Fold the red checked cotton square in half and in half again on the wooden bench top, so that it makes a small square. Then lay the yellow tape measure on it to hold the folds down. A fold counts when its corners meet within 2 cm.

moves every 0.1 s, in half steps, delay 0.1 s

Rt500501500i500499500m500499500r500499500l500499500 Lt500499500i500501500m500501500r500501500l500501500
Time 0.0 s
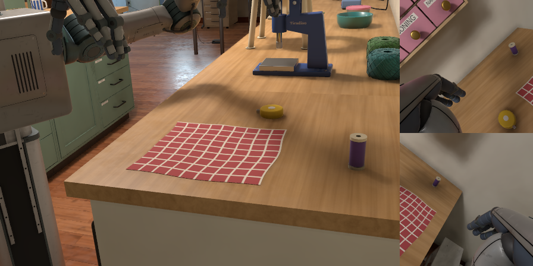C522 R460529413499600500592501461093t515490622i521603619m504605623r487605619l472601598e351494413 L524531501501600500408501539093t515510622i521397619m504395623r487394619l472398598e484539575

R511512505t500512500i500489503m500488500r500488500l500492504 L495510489t500488500i500511503m500512500r500512500l500508504
R530530513500498500500 L488528472
R551550521t500511500i500492502m500489500r500490499 L478546454502498501500t500489500i500508502m500511500r500511500
R565562525500498500500t500511500i500491502m500489500r500490499l501495502 L473558440501496503500t500488500i500509502m500512500r500510500l500505502
R570570529500498500500t500511500i500488501m500488500r500488500l501494502 L470564434499496502500t500489500i500512501m500512500r500511500l500506502
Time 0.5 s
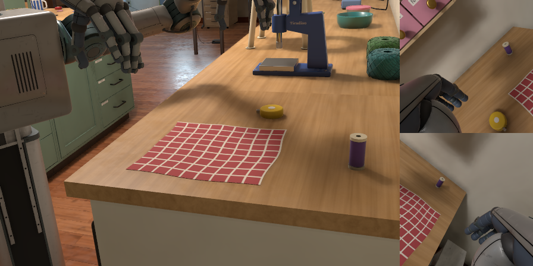C522 R467536417499600500592501462075t515503622i521593622m504592623r488593619l472594602e357495413 L521538494500600501408500538075t515497622i521407622m504408623r488407620l472406602e485539574

R572576532500496500500t500509500i500490501m500494500r500494500l500494502 L469568433499496502500t500491500i500510501m500506500r500510500
R571580531t500506500i500495500m500495500r500495500l500495502 L469574435t500495500i500505500m500504500r500504500l501504502
R567586529501498498500t500499500m500498500l500494502 L470580438499498502500t500501500r500502500l501506502
R559588523501498498500t501512498i500492500m500493499 L474584446t501489498i500508500m500507499
R548588518t500500499i500499500m500499500l500498501 L477582455500498500500t500500499i500501500m500501500l500502501
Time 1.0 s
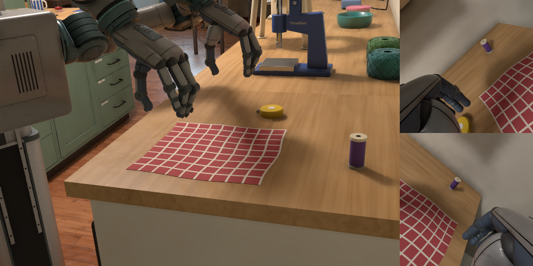C522 R486558425499600501593502464054t515513622i521582623m504582623r488582619l472585606e376501414 L513558476499600500407499536054t515487622i521418623m504418623r488418620l473415605e488536569

R536578515t500505499i500496500m500498500l500499500 L484574467t500495499i500504500m500502500l500501501
R524564511t500496501i500503500m500502500 L489562478t499504501i500497500m500498500
R511542505 L493540488
L497516498
R500502500 L499502502
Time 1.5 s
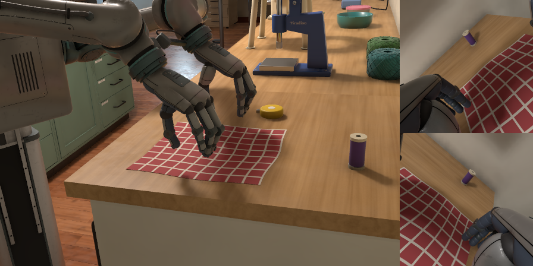C522 R493574428499600501593501464050t515515622i521580623m504581623r488582619l472583606e386509416 L510574469499600501406499535051t515485622i521420623m504419623r488418620l473417606e490536565

hold
hold
R500510500 L501510498
R500524500 L499524497
R500534500 L497534498
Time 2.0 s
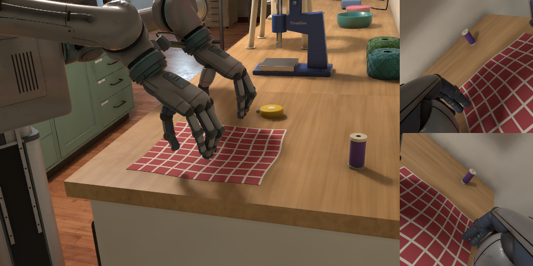C522 R493576428499600501593501464051t515515622i521580623m504581623r488582619l472583606e387510415 L510575469499600500406499535051t515486622i521419623m504419623r488418620l473417606e490536566

R500536500 L498534499
R500532500 L498530499
R499524502 L500524500
R499516502 L500516500
Rt500499500
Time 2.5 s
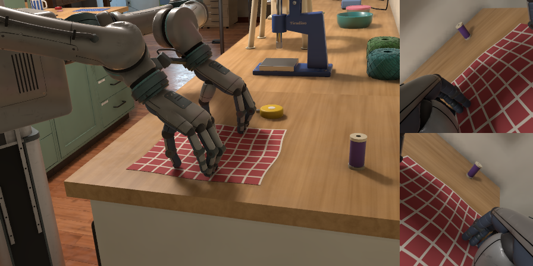C522 R493583428499600501593501464051t515515622i521580623m504581623r488582619l472583606e388512415 L509582469500600500406500535051t515486622i521420623m504420622r488418620l473417606e490538566

hold
R501508498 Lm500500501
Rt500498500
hold
Ri500501500m500499501r500499500l500502500 L502508501t501500500i500499500m500501501r500501500l500501500
Rt500503501i500497500m500496501r500495500 Lt500496500i500503500m500505500r500505500l500505501
Rl500501500 L500508500l500504501
Rt500503500m500495500r500495500l500497501 Lm500505500r500505500l500501500
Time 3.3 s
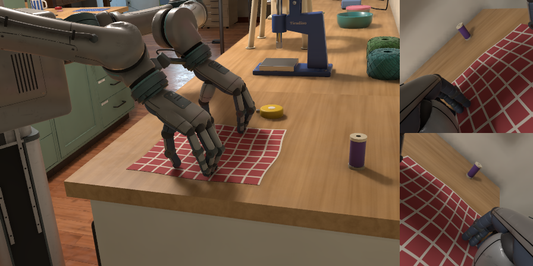C522 R493583428500600500593500464050t515515622i521579623m504580623r488579619l472585606e388513415 L509582469500600500406500535049t515485622i521420623m504421623r488421620l473420607e490538566

R500508500t500503500i500496500m500494500r500495500l500496501 Li500504500m500505500r500505500l500502501
Rt500503500i500495500m500494500r500495500l500495501 Li500505500r500506500l500503501
R501508498t500498500i500494500m500494500r500495500l500495501 Lt500497500i500506500m500505500r500506500
Ri500493500m500494500r500495500 Lt500496500i500507500r500506500l500505501
R500508500i500493500m500494500r500495500l500497501 L502508501t500495500i500507500m500504500r500506500l500505500
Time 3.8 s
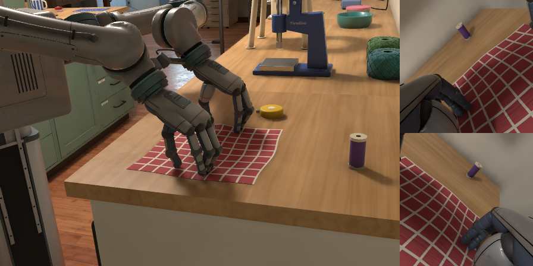C522 R493583428500600500593500464042t515516622i521572623m504573623r488572619l472578607e388513415 L509582469500600500406500535041t515483622i521427623m504426623r488429620l473423607e490538566

Ri500493500m500494500r500495500l500495501 Lt500495500i500507500m500504501r500506500l500505500
Ri500493500m500494500r500495500 Lt500494500i500507500m500504501r500506500l500505500
Ri500493499m500494500r500496500l500495500 Lt500494500i500508499m500504500r500506500l500507500
Ri500494499m500494500r500495500 Lt500494500i500507499m500505500r500506500
Ri500495499m500494500r500495500l500496500 Lt500494500i500505499m500505500r500506500l500505500
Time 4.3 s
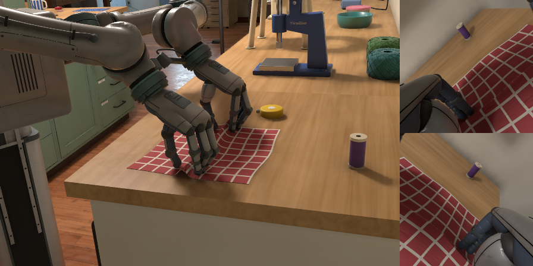C522 R493583428500600500593500464032t515515622i521561623m504564623r488564619l472572608e388512415 L509582469500600500406500535027t515477622i521438623m504431623r488439620l473433608e490538566

Ri500495499m500495500r500495500l500494500 L501508498t500494500i500505499m500504500r500506500l500504500
Ri500495499m500495500r500495500l500494500 Lt500493499i500504499m500505500r500506500l500504500
Ri500495499m500495500r500495500l500495500 L502508501t501493499i500504499m500504500r500506500l500504500
Ri500496499m500495500r500495500l500495500 Lt501493499i500504499m500504500r500506499l500504500
R500506500i500496499m500495500r500495500l500496500 L500506500t500495500m500504500r500506499l500504500
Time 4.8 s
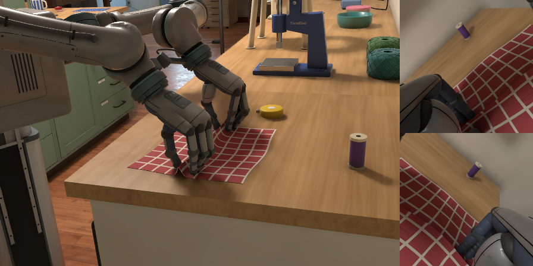C522 R493583428500600500593501464024t515515622i521554621m504555623r488556619l472564608e388513415 L509582469499600500406499535012t515470622i521445621m504439622r488448620l473439608e490538566

Ri500496499m500495500r500495500l501495500 Lt500495500i500504499l500504500
R500504500i500496499m500495500r500495500l501495500 L502504501t500495500i500504499m500503501r500502500l500505499
Rt500501500i500499500m500497500r500495500l500494499 L502504501t500494500i500504499m500504501l500505499
Rt501518497i499493497m500497498l500491498 Lt500494500m500504500
R500502500t503534490i498485493m501493496 L500504500t500493499m500505500l499500500
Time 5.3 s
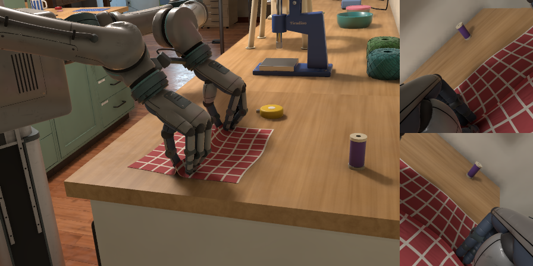C522 R493583428499600501593501464018t515516622i521549619m504548623r488549619l472556607e388513415 L509582469500600500406500535003t515465623i521449620m504444623r487452619l473446607e490538566

Rt504542482i498480489m501489494 Lt500497499m500506499l500499500
Rt504533484i498485491m501489495
Rt504533484 Lt501488496i499505498m500503498l500504499
Rt504534483 L499504502t503473488i498512495m500506497
Rt504535482 Lt506460477i498519490m501509494
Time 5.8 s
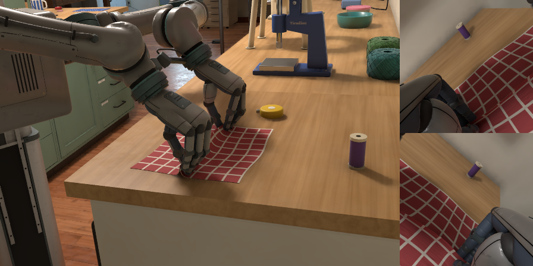C522 R493583428499600501593501464000t516531620i521545618m504546622r488548619l472550606e388513415 L509582469499600500406499535001t515464623i521449620m504448623r487452619l472448606e490538566

L502504501t507458474i499522489m501511494
Lt508459474
Rt504535481
R503504499
Lt507459474i497522488m501512494
hold
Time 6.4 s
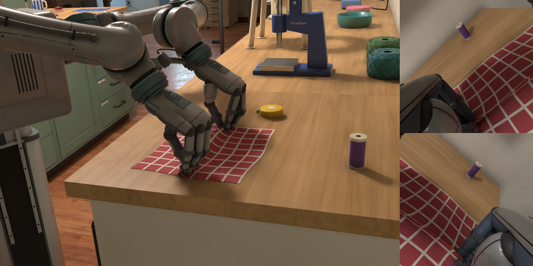C522 R493583428499600501593501464000t516532620i521546618m504546622r488548619l472550606e388513415 L509582469499600500406499535000t515462622i521449620m504447623r487452619l472450606e490538566

hold
Lt506459474m498513494
hold
R500498500 L500498500
R497486501 L496486502
R491470503 L491470503
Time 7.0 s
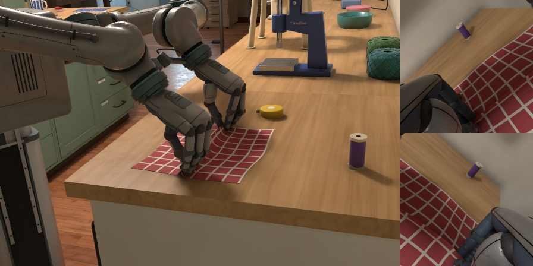C522 R493583428499600501593501464000t516532620i521546618m504546622r488548619l472550606e388512415 L509582469499600500406499535000t516462622i522449620m507447623r487452619l472450606e490538566

R484454506498500499500 L484456506
R476444507 L474446509
R467442513 L465442512
R458440515 L458440515
R452442518 L452442518501500498500
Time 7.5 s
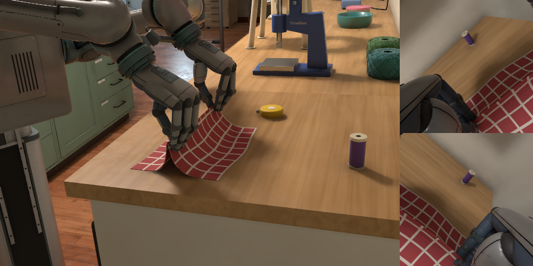C522 R488571430500600500593500464000t516532620i521546618m504546622r488548619l472550606e382506415 L504570471499600500406499535000t516462622i522449620m507447623r487452619l472450606e489536567

R449448518 L448448520
R450454519 L449452518
R455460516e456472504 L454460517
R462466513500498500500 L461466515
R473476511 L473476511
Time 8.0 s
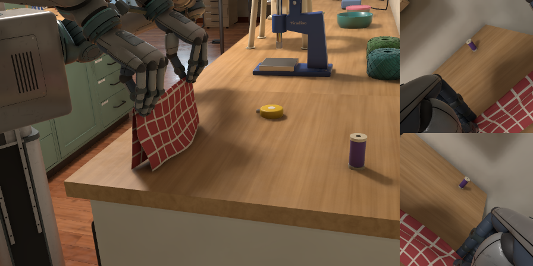C522 R475558434500600500593500464000t516532620i521546618m504546622r488548619l472550606e369497415 L491557476501600500406501535000t516462622i522449620m507447623r487452619l472450606e488532567

R488488504 L487488505
hold
hold
hold
hold
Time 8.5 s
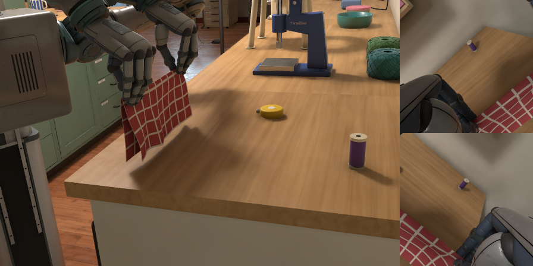C522 R471555436500600500594500465000t516532620i521546618m504546622r488548619l472550606e366496415 L487553477500600500406500535000t516462622i522449620m507447623r487452619l472450606e488530567

hold
hold
hold
hold
hold
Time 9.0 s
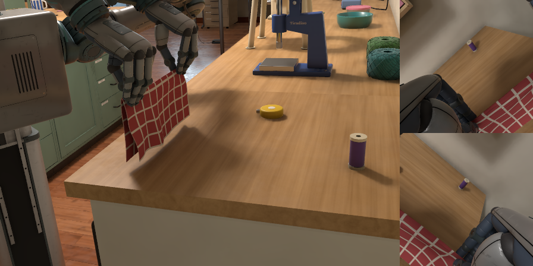C522 R471555436500600500594500465000t516532620i521546618m504546622r488548619l472550606e366496415 L487553477500600500406500535000t516462622i522449620m507447623r487452619l472450606e488530567

hold
hold
hold
hold
hold
